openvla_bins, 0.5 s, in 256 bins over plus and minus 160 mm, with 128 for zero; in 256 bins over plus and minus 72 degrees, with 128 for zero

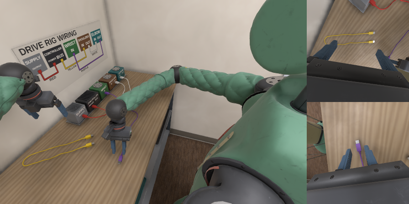R -159 227 666, -3 94 34, -100 -5 6, 36. L -439 54 614, -1 65 76, 100 -6 7, 110. Base. Camera 1485, 0 -77 -64

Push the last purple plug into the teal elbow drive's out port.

127 155 151 128 127 127 83 128 128 128 128 128 128 255 128 128 128
